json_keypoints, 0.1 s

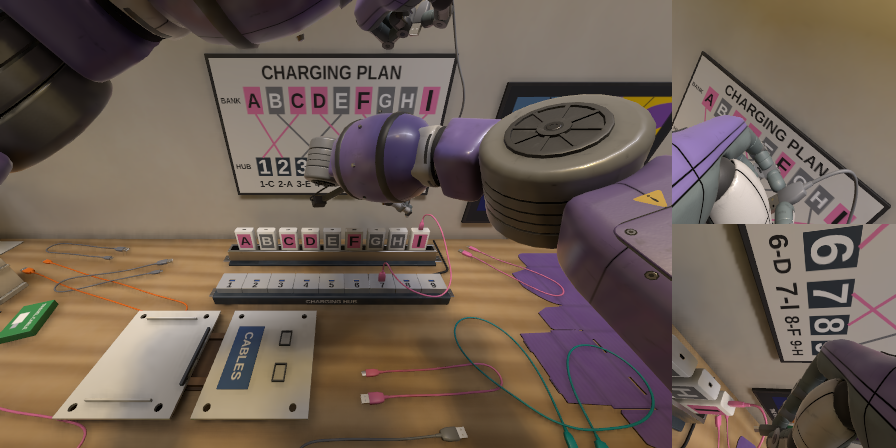R 666 -157 186, -17 -76 -63, 94 -32 12, 0, tips 15 37 124, 16 53 126, 6 45 63, -10 42 56. L 593 -107 484, 67 -61 -42, -67 -74 0, 4, tips 17 -33 106, 18 -59 107, 7 -45 63, -10 -43 56. Base. Head 0 33. Camera 200 0 440, 84 0 -54, 0 -100 0
{"right": {"points": [687.2, -66.0, 262.0, 656.9, -153.7, 185.3, 675.7, -160.0, 187.7], "thumb": [15.2, 36.8, 124.4], "index": [16.4, 52.7, 125.8], "middle": [6.0, 44.7, 63.0], "ring": [-9.9, 42.3, 55.8]}, "left": {"points": [512.7, -34.1, 533.9, 585.3, -116.2, 483.6, 601.3, -98.6, 483.6], "thumb": [17.4, -33.2, 106.3], "index": [18.2, -59.4, 107.1], "middle": [6.7, -44.6, 63.0], "ring": [-10.2, -42.9, 55.7]}, "base": [0.0, 0.0, 0.000], "head": [-0.001, 0.571]}

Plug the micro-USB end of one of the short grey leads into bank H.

{"right": {"points": [693.6, -64.2, 243.5, 684.4, -155.0, 165.0, 704.1, -157.0, 167.5], "thumb": [16.9, 49.6, 120.4], "index": [18.4, 41.0, 121.7], "middle": [6.0, 44.7, 62.8], "ring": [-9.9, 42.3, 55.6]}, "left": {"points": [532.7, -27.1, 505.9, 606.6, -107.9, 455.6, 620.0, -93.0, 455.6], "thumb": [17.5, -41.3, 102.6], "index": [19.9, -50.6, 101.6], "middle": [6.7, -44.6, 62.9], "ring": [-10.2, -43.0, 55.7]}, "base": [-0.1, 0.1, 0.000]}
